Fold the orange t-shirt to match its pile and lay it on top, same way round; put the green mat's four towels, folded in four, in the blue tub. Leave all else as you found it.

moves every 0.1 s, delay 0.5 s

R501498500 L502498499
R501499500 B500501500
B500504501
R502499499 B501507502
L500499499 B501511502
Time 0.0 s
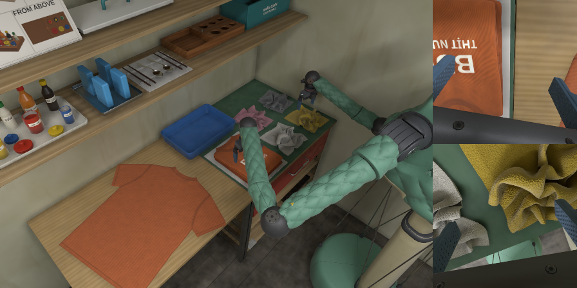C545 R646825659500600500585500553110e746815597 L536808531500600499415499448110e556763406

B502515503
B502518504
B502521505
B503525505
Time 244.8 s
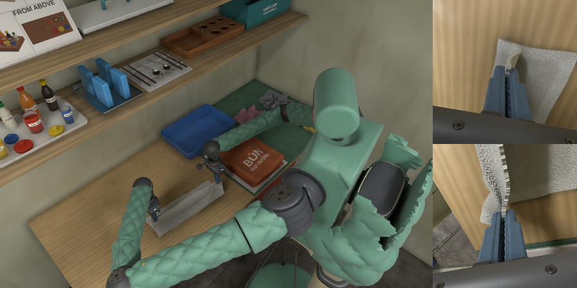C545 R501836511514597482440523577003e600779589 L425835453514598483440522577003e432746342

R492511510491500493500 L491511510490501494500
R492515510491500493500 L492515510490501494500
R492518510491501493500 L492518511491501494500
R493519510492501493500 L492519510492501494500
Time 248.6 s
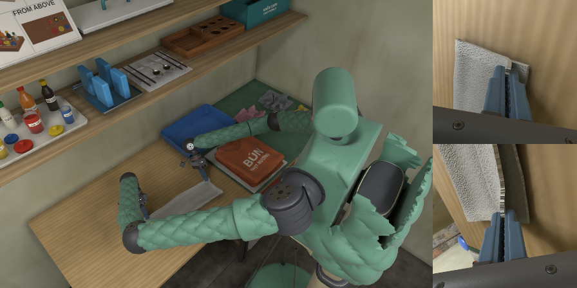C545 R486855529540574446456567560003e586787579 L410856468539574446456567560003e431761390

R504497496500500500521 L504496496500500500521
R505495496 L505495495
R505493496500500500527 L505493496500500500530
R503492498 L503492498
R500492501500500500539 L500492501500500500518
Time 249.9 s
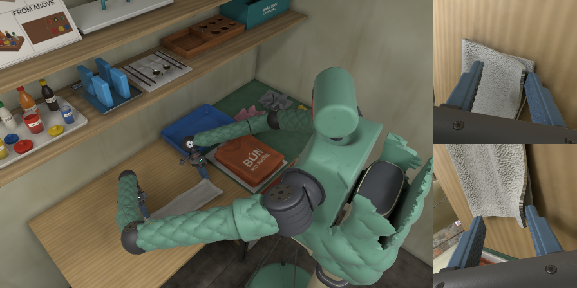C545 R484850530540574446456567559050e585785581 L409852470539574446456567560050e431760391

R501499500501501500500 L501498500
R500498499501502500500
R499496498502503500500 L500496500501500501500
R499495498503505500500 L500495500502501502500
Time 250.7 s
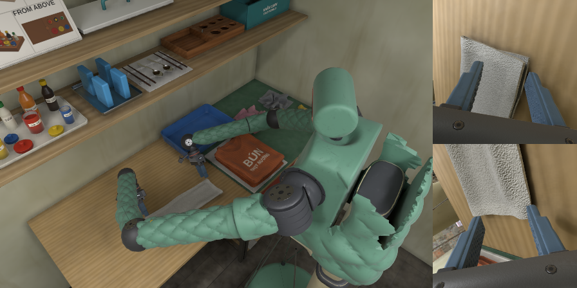C545 R483849531539574446457567561050e585784581 L408851471539575446456567560050e431760392

R493490492507514499500 L500490498505502503500e498495497
R492490491508515499500 L499489498506502504500e497493496
R491490489509515499500 L498488498506503504500
R491490488509516500504 L498487498507503503505
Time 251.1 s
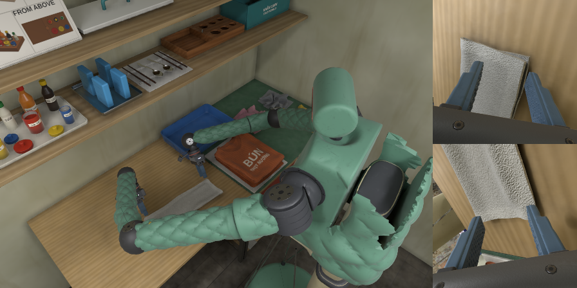C545 R481847529533579448466562571050e587783582 L407849471535579450455562565050e430757387

R491492488509516500500 L499487497506503503500
R490494488508516499500 L499487497506502504500
R489496487508516499500 L499488498506502504500
R489498486509516499503 L499488498507503503500
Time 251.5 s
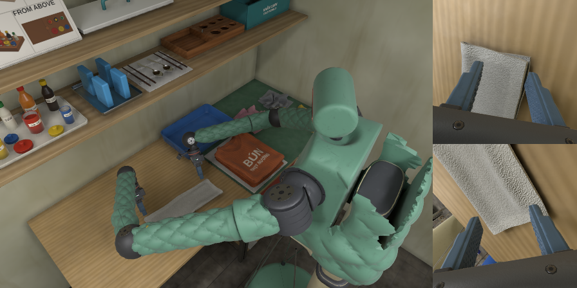C545 R478843526524583450481554582055e587783583 L407845470531584455455555571050e428755382

R490499483509516499500 L499487498507503503500
R490499479509516500500e483502491 L499487497506502504500
R490500476509516500500 L500488497506502504500
R490499473509516499504 L500487497506503503500
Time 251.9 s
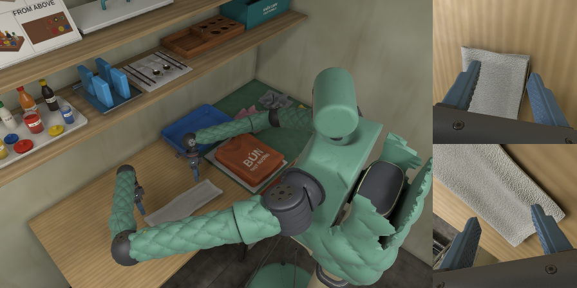C545 R473841521515589457503543590059e586783583 L405840469524589462455545577055e427751375

R491500473509516499500 L500487496506503503500
R491501471509516499500 L500487496506502504500
R492502473509517499500 L500487496507502504500
R492501475509517500503 L500486496507503503500
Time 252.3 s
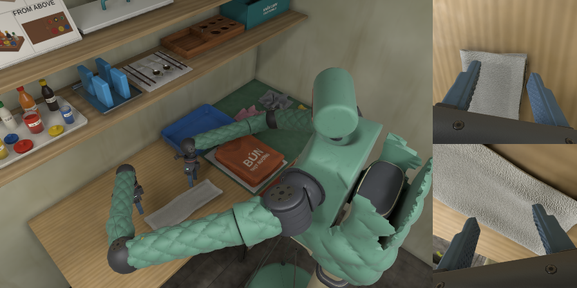C545 R468841513507594467526530592062e582784580 L405836468518594470456535583055e427748367

R494501479509516500500 L501487496506503503500
R496502483509515499500 L501487497506502504500e500493492
R497503488508513499500 L501486497506502504500e501493489
R497504493506510500500 L501486496506503503500
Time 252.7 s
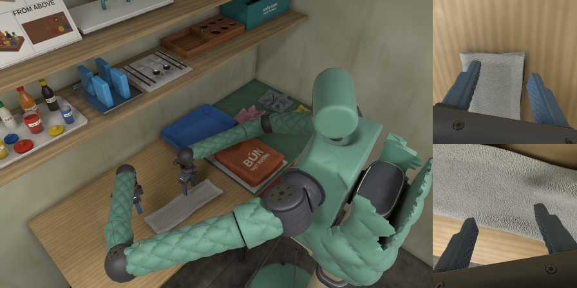C545 R463842501502598479548517586066e574786574 L404831466513597478458525587055e427746360

R499506496504507500500 L501488496505503503500
R499507496502505500500 L501489496505502503500
R499507497502503500500 L502490497505501502500
R500507498502503500500 L501491497504501502503
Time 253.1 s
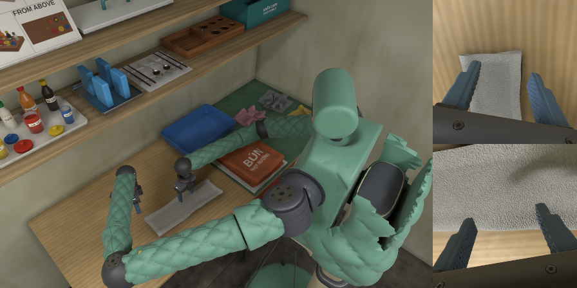C545 R459843492500600494569504572069e565789565 L403825464506599489461513591055e428741350

R501506499 L501493498503501502500
R501504500501502500500e495499497 L502495499502501501500
R501502500 L502496499501501501500
L501496499
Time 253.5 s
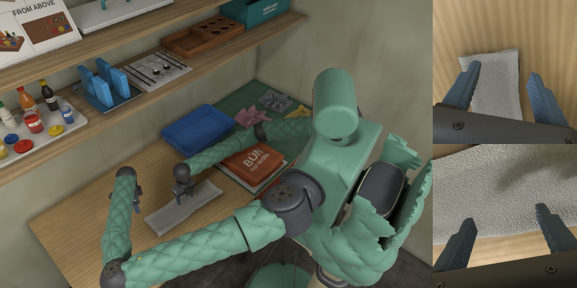C545 R458846490500600498575501567069e563791563 L404822463503600495464505593055e429740345

hold
hold
hold
R501504502
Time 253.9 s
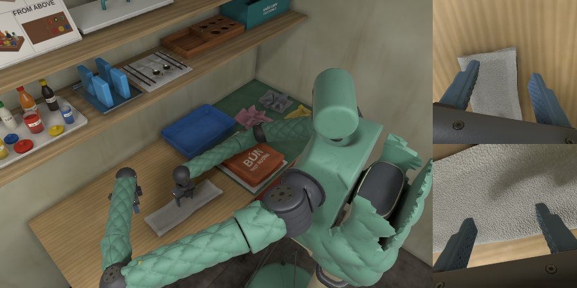C545 R458849490501600500577499564069e562791561 L403820462500600500465500594058e430739341

R500509503
R499513504500501500500
R498515504
R499514503500500501500
R500511502
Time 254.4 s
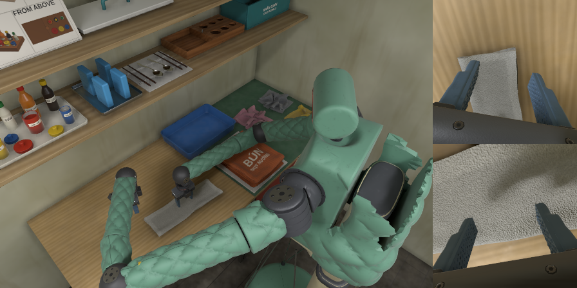C545 R458850490501600500577500564069e562792561 L403819461500600500465500594058e430738340

hold
R501500501
hold
hold
